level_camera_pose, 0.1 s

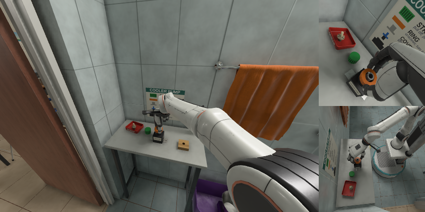R -4 477 583, -1 100 0, -16 -1 99, 48, tips 21 31 176, 34 101 178, 8 100 178, -15 60 80, -31 59 72. Camera 586, 0 46 89, 100 0 0
R499619396499600500484499599048t500500500i500500500m500500500r500500500l500500500

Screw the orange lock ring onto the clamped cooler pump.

R499620396499600500484499599034t502527494i498487498m500487496l501500500
